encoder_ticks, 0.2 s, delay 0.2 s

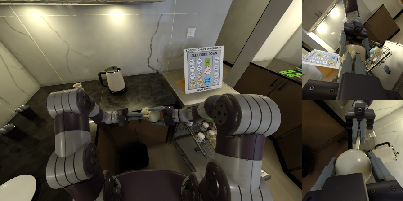R joints 5 1 27 121 -92 -67 -34, 391 -9 1002, 25 90 -35, 45 22 87, 73. L joints 17 19 25 114 -102 -96 -34, 383 58 1017, 6 -100 1, -57 -5 -82, 9. Torso joints 588. Base. Head 0 43. Camera 25 0 1469, 73 0 -68, 0 -100 0
2100,2054,2353,3428,999,1286,1656,73,2236,2260,2336,3342,889,959,1667,9,588,0,0,2048,2048,2538

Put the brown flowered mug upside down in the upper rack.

2099,2050,2355,3427,999,1288,1660,63,2236,2262,2333,3343,891,955,1666,0,584,0,0,2048,2049,2537
